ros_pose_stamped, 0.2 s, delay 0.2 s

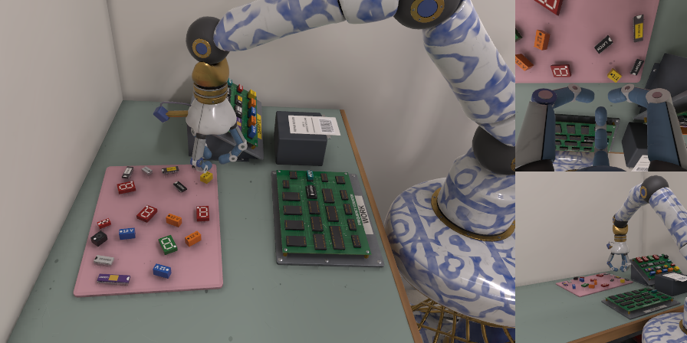R 587 -55 77, -1 0 -100, -40 -91 0, 23, tips 0 -19 133, 17 10 133, -17 10 133. Base. Camera 524 604 594, -3 -78 -63, -100 0 6
pose: {position: {x: 0.5867, y: -0.0549, z: 0.0767}, orientation: {x: -0.978, y: 0.206, z: 0.006, w: 0.000}}
gripper: {position: 0.0229}
thumb: {thumb_x: 0.0000, thumb_y: -0.0194, thumb_z: 0.1328}
index: {index_x: 0.0168, index_y: 0.0098, index_z: 0.1326}
middle: {middle_x: -0.0170, middle_y: 0.0097, middle_z: 0.1326}
base: {forward: 0.0000, left: 0.0000, turn_left: 0.000}

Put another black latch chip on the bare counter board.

pose: {position: {x: 0.6406, y: -0.0463, z: 0.0511}, orientation: {x: -0.845, y: 0.535, z: 0.001, w: 0.001}}
gripper: {position: 0.0231}
thumb: {thumb_x: 0.0000, thumb_y: -0.0195, thumb_z: 0.1328}
index: {index_x: 0.0173, index_y: 0.0099, index_z: 0.1325}
middle: {middle_x: -0.0171, middle_y: 0.0097, middle_z: 0.1325}
base: {forward: 0.0001, left: 0.0000, turn_left: 0.000}
